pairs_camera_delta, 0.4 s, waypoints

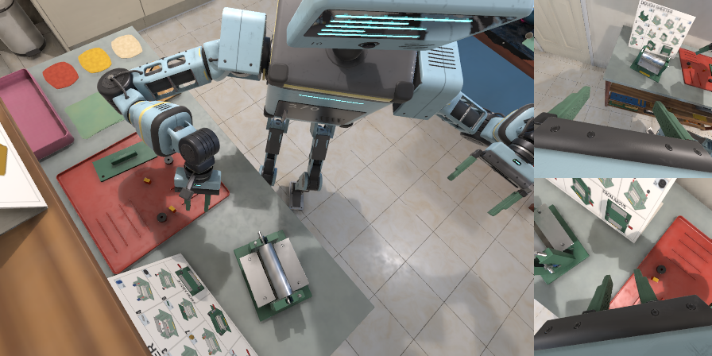R -194 78 775, -19 72 66, -98 -8 -19, 38. L 510 38 686, -63 71 31, -67 -70 23, 110. Base. Camera 947, 9 -40 -91

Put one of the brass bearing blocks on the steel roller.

R: position x=-122 y=-66 z=+58 rotation rx=+0.3 ry=+3.4 rz=+13.0 | L: position x=+0 y=+0 z=+0 rotation rx=+0.0 ry=+0.0 rz=-0.1
